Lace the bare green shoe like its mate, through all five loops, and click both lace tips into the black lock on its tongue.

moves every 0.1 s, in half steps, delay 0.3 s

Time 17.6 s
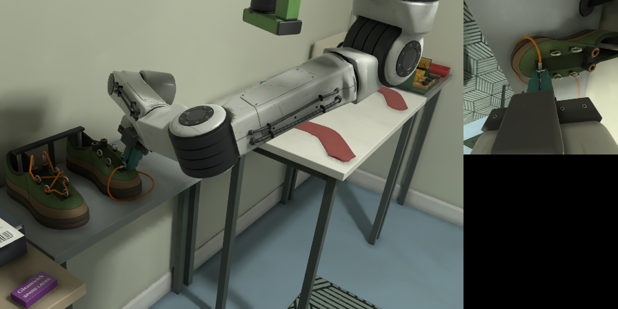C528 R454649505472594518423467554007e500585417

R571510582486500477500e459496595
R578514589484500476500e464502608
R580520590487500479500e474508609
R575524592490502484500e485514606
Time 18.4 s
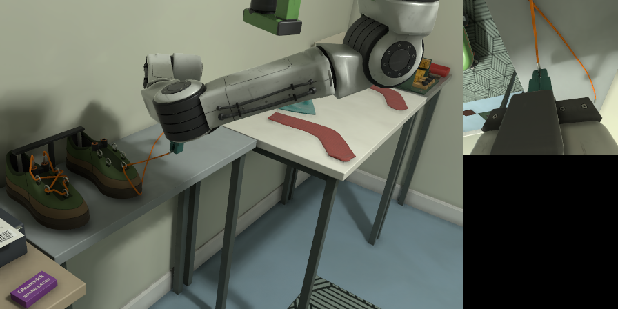C528 R482653538494600504419493558005e489587450

R564530583497502497500e516514592
R558530575497502497500e520512582
R547526561500502497500e519508566
R533522544
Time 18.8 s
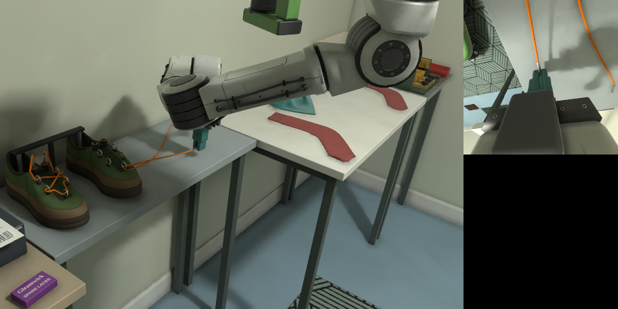C528 R496660556498600501420498560005e491591471

R520516528
R510512516500500500500
R504508507500500500513
hold
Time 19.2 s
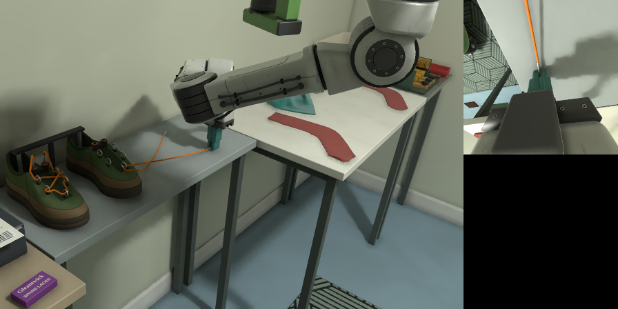C528 R505664568500600500420500560005e495594486

hold
hold
hold
hold
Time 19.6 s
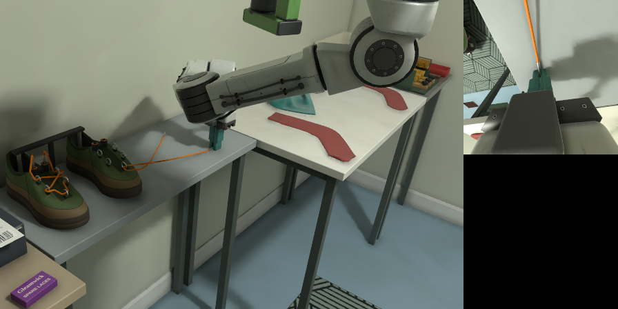C528 R506666569500600500420500560005e496594488

hold
hold
R500500497
R496500493
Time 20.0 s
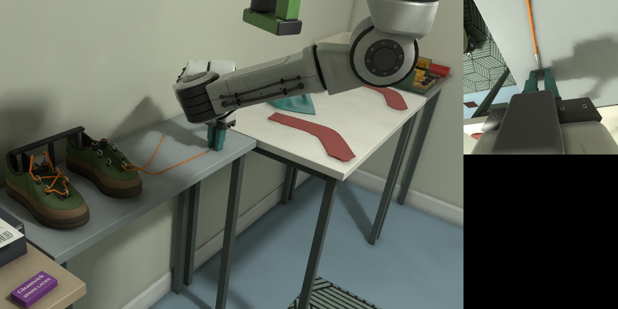C528 R506666569500600500420500560018e496595488

R487500485
R479500473
R474500466
R476500465
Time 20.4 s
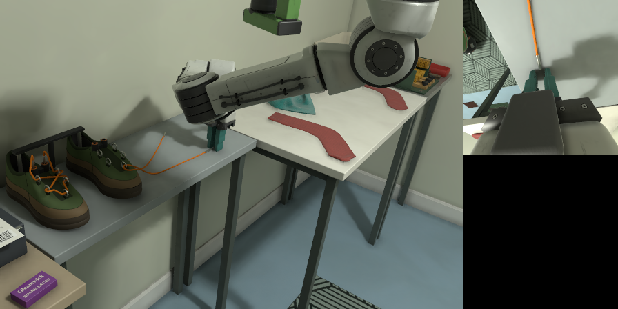C528 R506665568500600500420500560018e496594487

R479500470
R484500479
R491502489
R497502494
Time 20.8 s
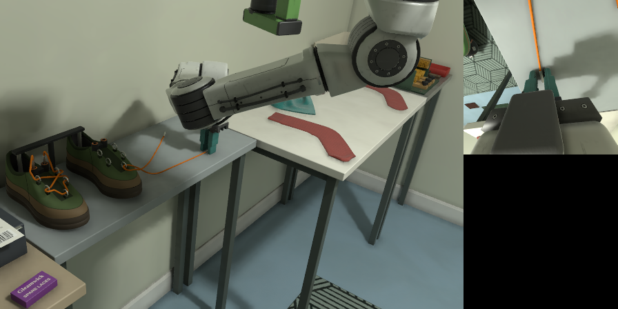C528 R500665562500600500420500560018e494595481

Re496490501
hold
hold
hold
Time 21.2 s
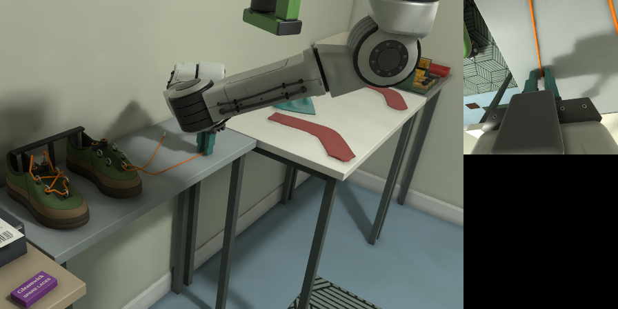C528 R499665559500600500420500560018e493595477

hold
hold
hold
hold
